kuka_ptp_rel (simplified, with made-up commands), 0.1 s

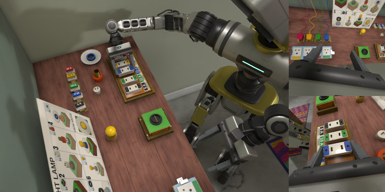R joints -41 42 56 88 107 -100 84, 209 -489 55, 39 69 -62, 87 -49 0, 76. L joints 86 38 -64 124 -107 81 42, 431 34 294, 49 -44 -75, -67 -74 0, 83. Torso joints 449. Base. Camera 740 50 966, -43 -34 -83, -62 78 0

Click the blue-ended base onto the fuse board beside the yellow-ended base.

R: PTP_REL {A1 0.28, A2 -0.08, A3 -0.65, A4 -0.39, A5 -0.58, A6 0.44, A7 -0.65}
R: GRIP(66.1)
